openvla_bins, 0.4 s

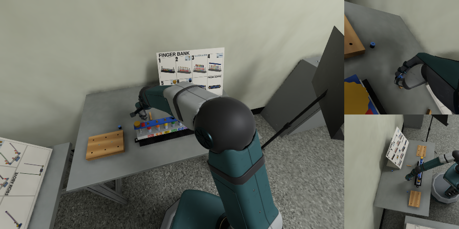R -154 17 735, 7 71 70, -57 -54 62, 6, tips 16 37 124, 25 56 126, 6 59 125. Base. Head 22 50. Camera 1428, 0 -64 -77

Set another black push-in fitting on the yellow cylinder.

173 106 86 137 133 143 0 128 128 128 128 128 128 128 128 128 128 128 128 128 128
